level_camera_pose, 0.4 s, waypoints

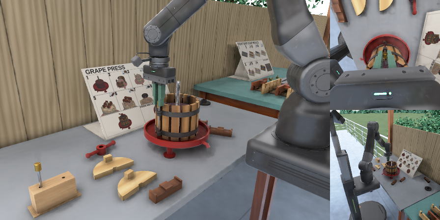R -17 249 775, 0 100 0, -70 0 71, 12. Base. Camera 440, 1 34 94, 100 -2 0
R496562444500600500430500571012 B500500500

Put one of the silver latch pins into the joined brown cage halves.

R496566444500600500430500571000
